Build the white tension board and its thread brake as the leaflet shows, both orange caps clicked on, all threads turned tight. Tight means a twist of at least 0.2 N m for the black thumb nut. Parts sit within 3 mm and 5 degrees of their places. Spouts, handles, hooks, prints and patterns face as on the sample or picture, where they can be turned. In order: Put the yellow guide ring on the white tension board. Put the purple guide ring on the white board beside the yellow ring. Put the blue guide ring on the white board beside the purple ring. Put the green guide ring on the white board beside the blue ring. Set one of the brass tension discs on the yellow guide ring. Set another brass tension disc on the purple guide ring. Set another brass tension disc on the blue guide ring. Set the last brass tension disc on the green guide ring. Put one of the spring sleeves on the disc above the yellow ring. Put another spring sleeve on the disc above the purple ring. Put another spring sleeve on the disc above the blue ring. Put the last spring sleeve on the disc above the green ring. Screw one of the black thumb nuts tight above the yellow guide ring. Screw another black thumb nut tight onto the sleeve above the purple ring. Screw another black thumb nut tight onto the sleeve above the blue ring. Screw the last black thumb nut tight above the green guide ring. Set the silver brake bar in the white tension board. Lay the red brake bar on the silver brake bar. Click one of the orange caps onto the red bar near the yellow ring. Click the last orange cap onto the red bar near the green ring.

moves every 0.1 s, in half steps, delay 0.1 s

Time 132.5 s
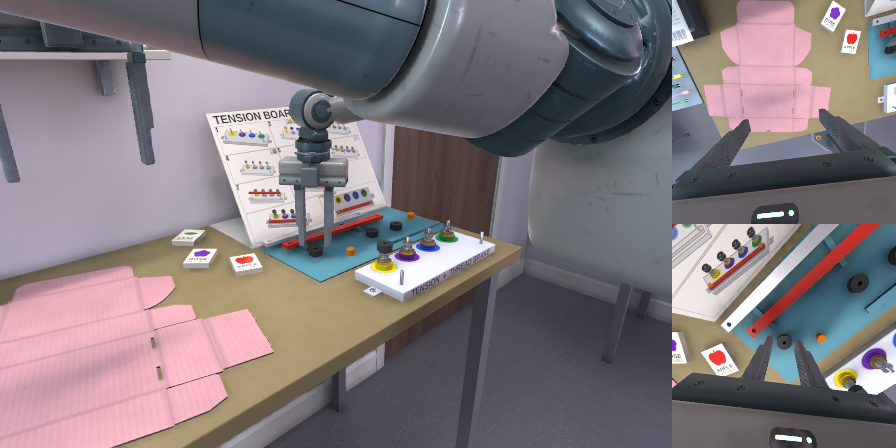C520 R494588455500600500599500486041e573510488 L432529374500600500580500560128e442475290

R503534499
R503524499
hold
hold
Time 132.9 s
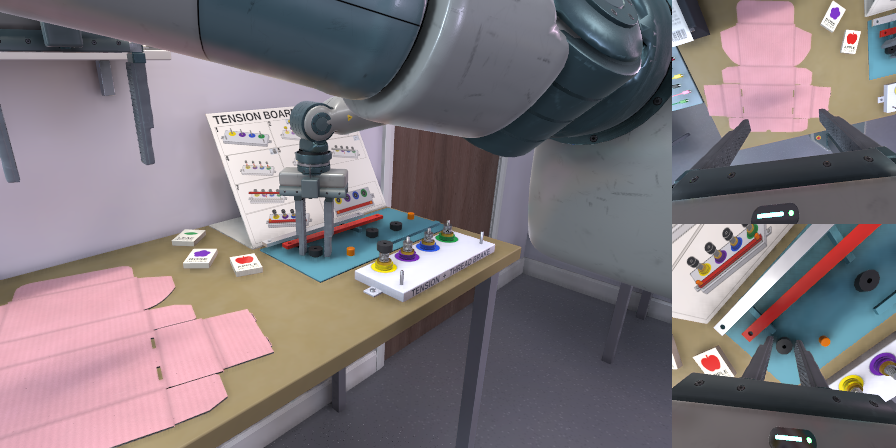C520 R494593455500600500599500485041e573513487 L432529374500600500580500560128e442475290

R503498499500500500460
hold
hold
hold
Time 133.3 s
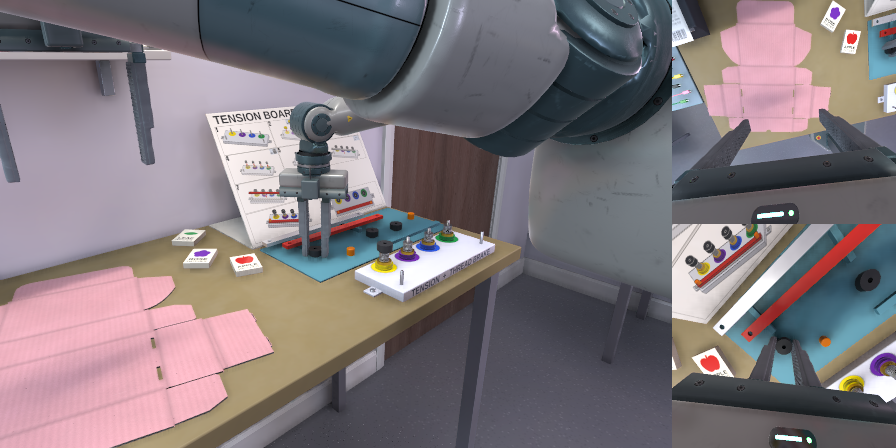C520 R494594455500600500599500485028e573513487 L432529374500600500580500560128e442475290

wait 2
R502486501
R504468500500494500500
R511438498500458500500
R526414495500414500500
R553408491500382500500
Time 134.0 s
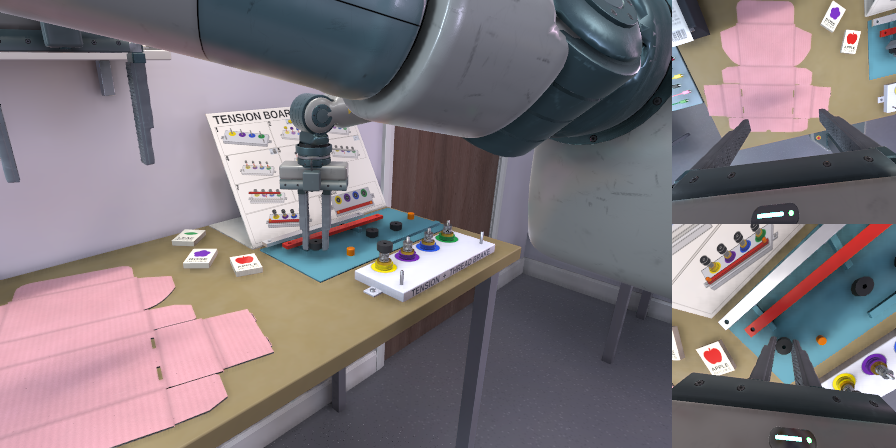C520 R495588455500600500600500497028e573511488 L432529374500600500580500560128e442475290

R586416484500368500500
R613442479500366500500
R630464475500364500500
R637484474499364497500
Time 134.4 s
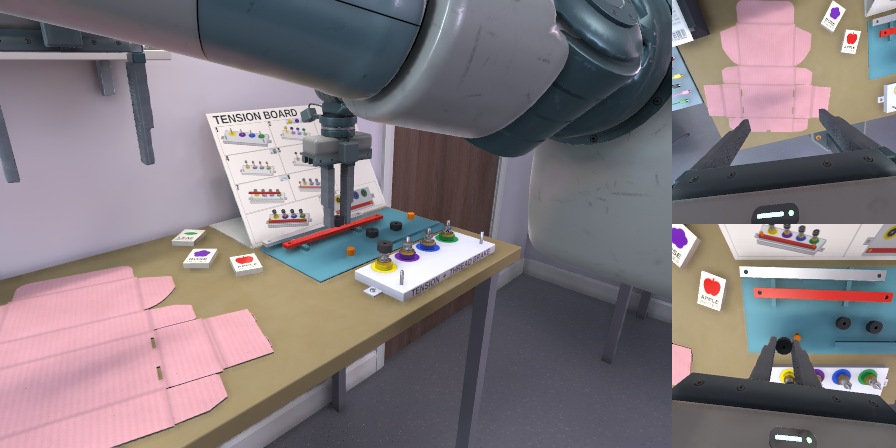C520 R511575452499600501570500572028e585501496 L432529374500600500580500560128e442475290

R637496474499364497500e584490539
R632506474500364496500e577492534
R621512476501364498500
R595516481501364498500
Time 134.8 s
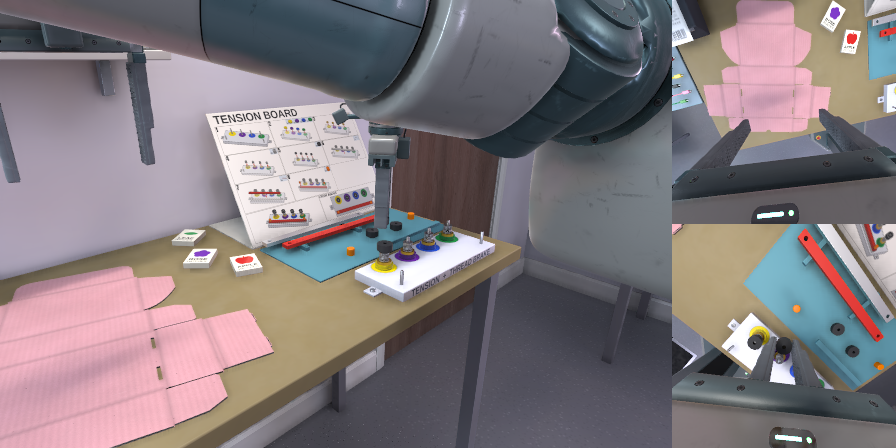C520 R532575448499600500499500600028e598499502 L432529374500600500580500560128e442475290

R565520487501370498500
R535516492499406497500
hold
R504502500500482500500
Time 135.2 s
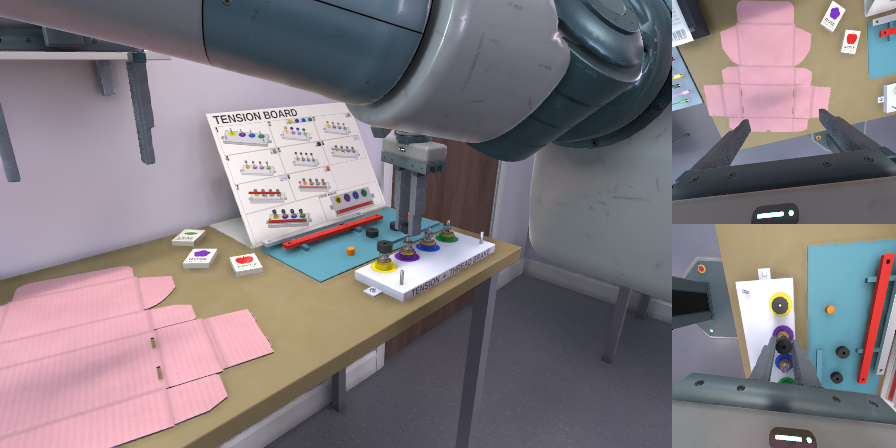C520 R540578446500600500444500583028e602500503 L432529374500600500580500560128e442475290

hold
hold
hold
R503504499
R503512497500498500500
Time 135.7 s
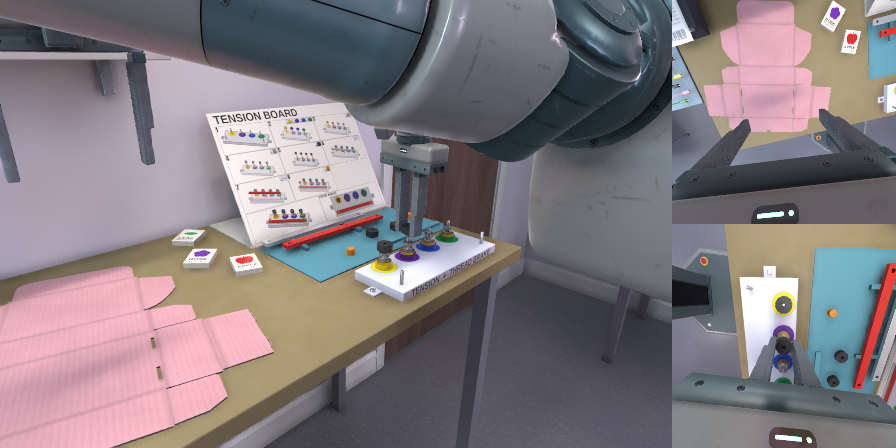C520 R540578447500600500442500582028e603500503 L432529374500600500580500560128e442475290

R503518497
R503518497500506500500
R503512499500546500500
R503506499500590500500e502512501
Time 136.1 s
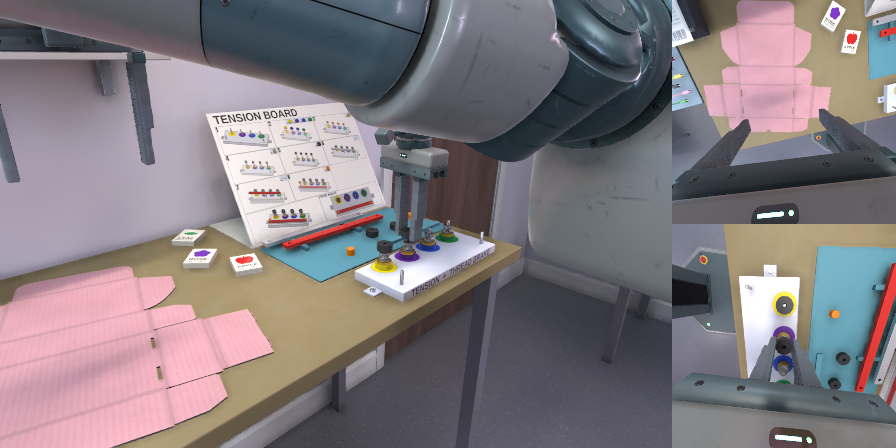C520 R540580446500600500442500581028e602502503 L432529374500600500580500560128e442475290

R503502499500626500500
R503502499500642500500
R503502499500646500500
R503502499500648500500
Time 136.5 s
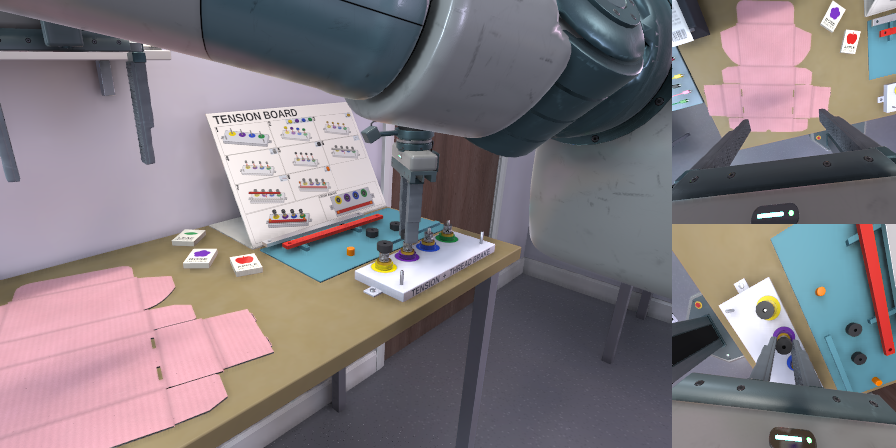C520 R540581446500600500507500600028e603505503 L432529374500600500580500560128e442475290

R502502501500648500500e501520498
R502502501500648500500
R502502501500648500500
R502502501500648500500
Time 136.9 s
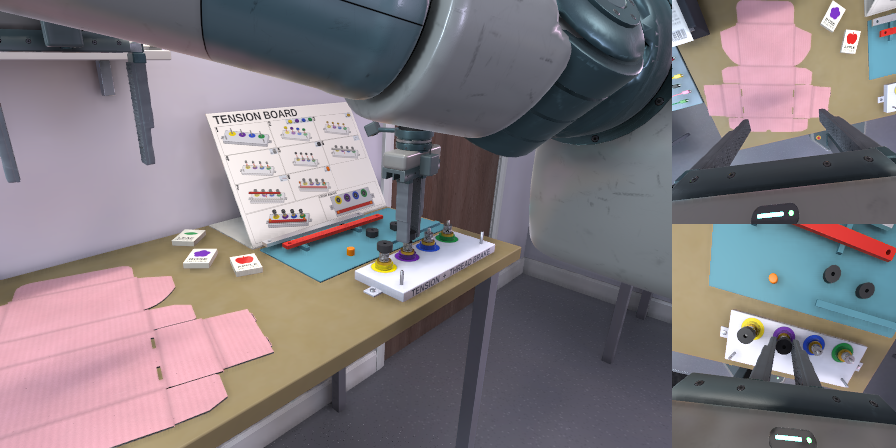C520 R540581446500600500578500562028e603508503 L432529374500600500580500560128e442475290

R502502501502648501500
R502502501500648500500e503518499
R502502501500650500500
R502502501500650500500
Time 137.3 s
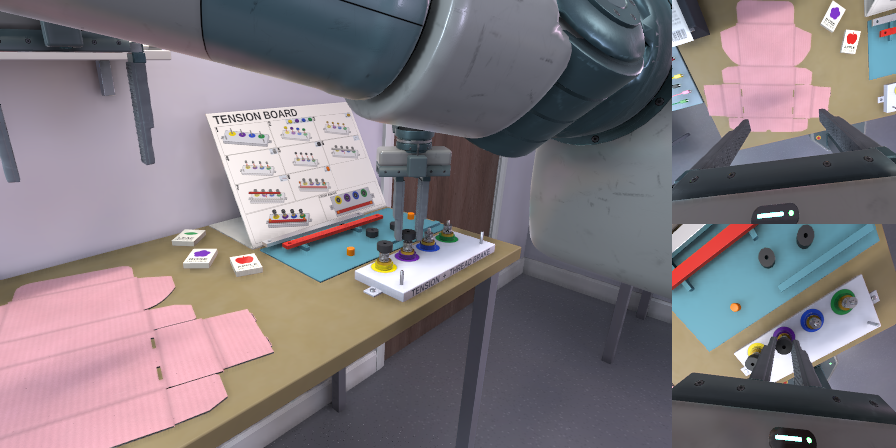C520 R540581446500600500599500484028e604511503 L432529374500600500580500560128e442475290

R502502501500650500500
R502502501500648500500
R503502499500648500500
R503502499500648500500
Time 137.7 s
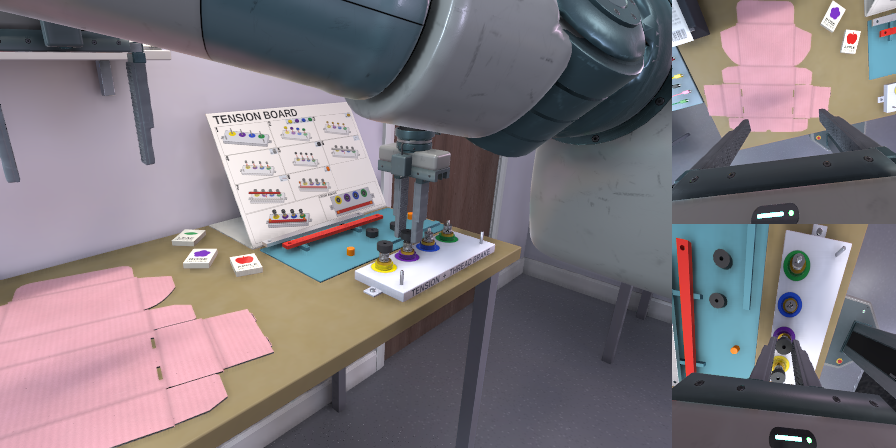C520 R540581446500600500562500422028e604514502 L432529374500600500580500560128e442475290

R503502499500648500500e500524496
R503502499500648500500
R503502499500648500500
R503502499499648502500
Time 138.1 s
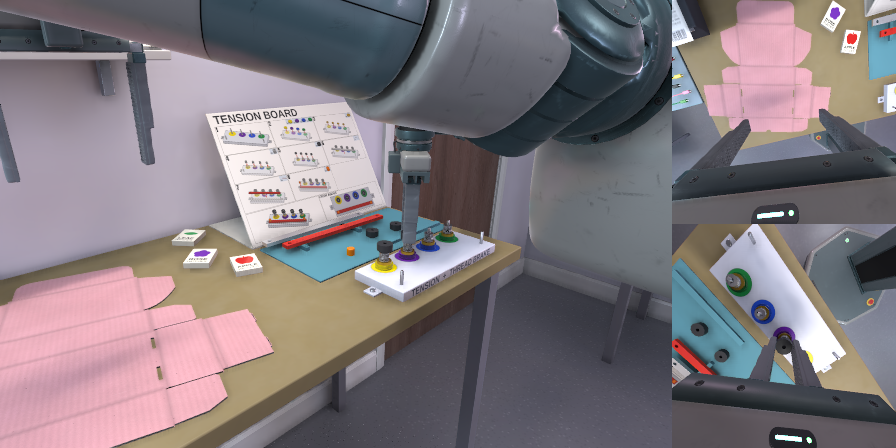C520 R540581446500600501484500401028e604518502 L432529374500600500580500560128e442475290

R503502499499648502500e504526495
R503502499499648502500
R503502499499648502500
R503502499499648502500
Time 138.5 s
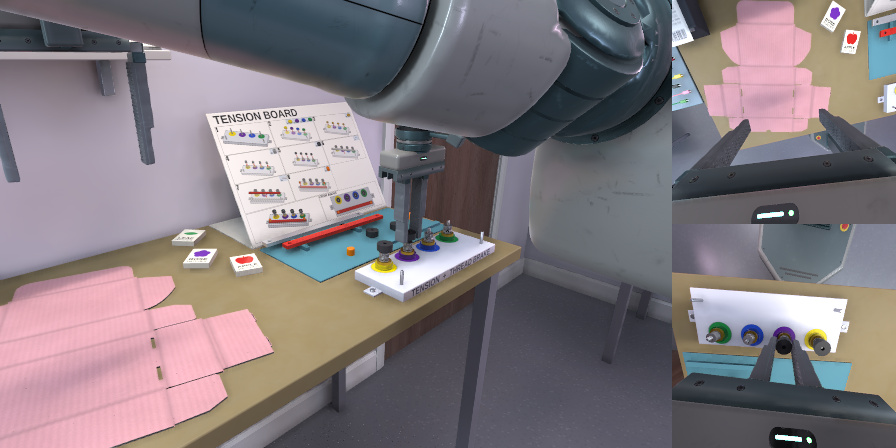C520 R540581446500600500416500446028e604522501 L432529374500600500580500560128e442475290

R503502499499648502500
R503502499499642502500e504526495
R503502499499602502500
R503502499500558500500
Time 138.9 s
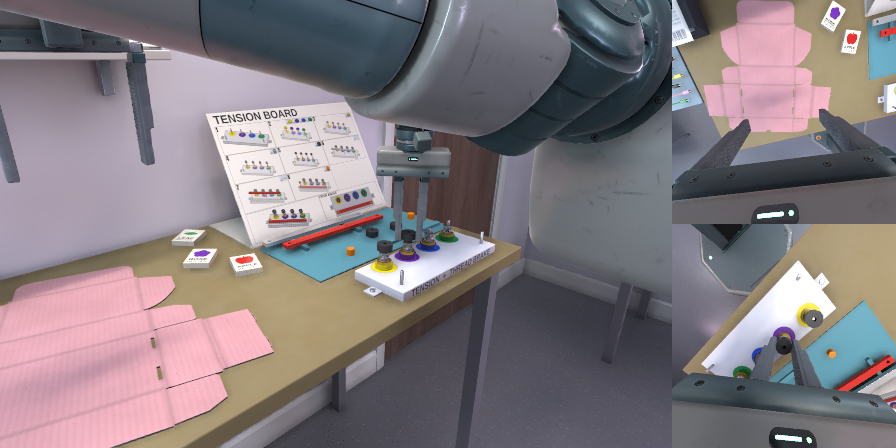C520 R540581446500600500406500534028e604527500 L432529374500600500580500560128e442475290

hold
hold
hold
hold
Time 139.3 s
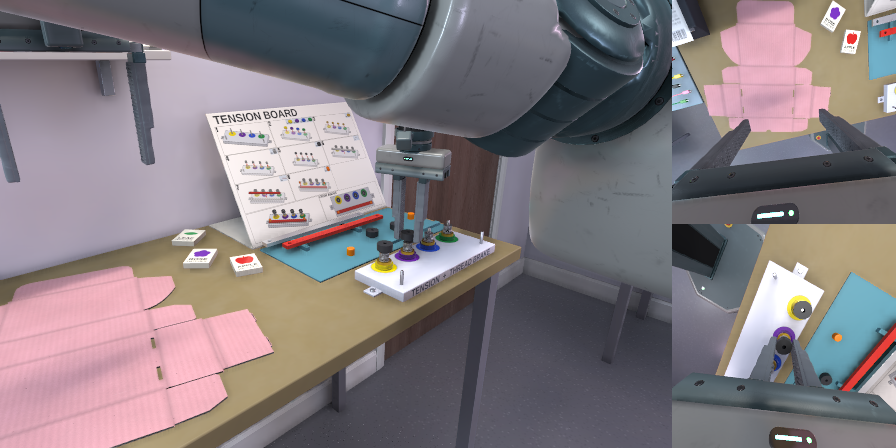C520 R540581446500600500413500549028e604527500 L432529374500600500580500560128e442475290

R503502499499500502510
R503502499499500502508
hold
R502498501500500500500
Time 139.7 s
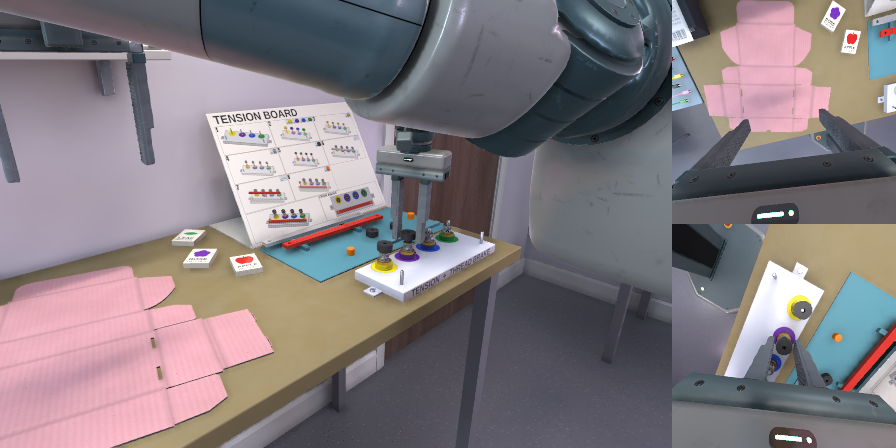C520 R540581446500600500413500549036e605528500 L432529374500600500580500560128e442475290

R502498501500474500500
R502498501500430500500
R503498499500388500500
R503498499500364500500
